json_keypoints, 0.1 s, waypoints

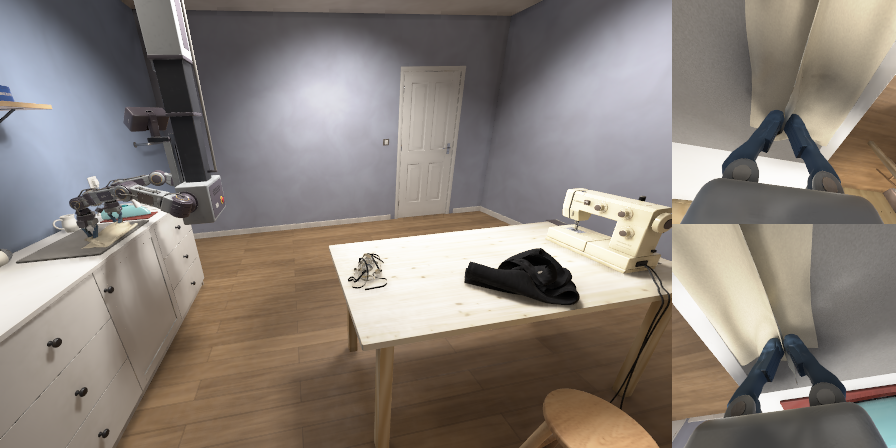R 548 -122 173, 0 0 -100, 100 0 0, 2. L 543 104 172, 0 0 -100, -100 1 0, 2. Base. Camera -512 1576 675, -15 -92 -36, -98 17 -4
{"right": {"points": [547.6, -122.8, 292.5, 536.6, -122.4, 172.6, 558.5, -122.5, 172.5]}, "left": {"points": [542.5, 103.7, 292.4, 531.7, 104.1, 172.4, 553.6, 103.9, 172.4]}, "base": [0.0, 0.0, 0.000]}

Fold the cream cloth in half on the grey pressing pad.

{"right": {"points": [550.8, -122.4, 280.6, 540.2, -122.2, 159.5, 579.0, -122.2, 162.4]}, "left": {"points": [548.2, 104.6, 281.0, 535.1, 104.8, 160.1, 574.4, 104.4, 162.2]}}
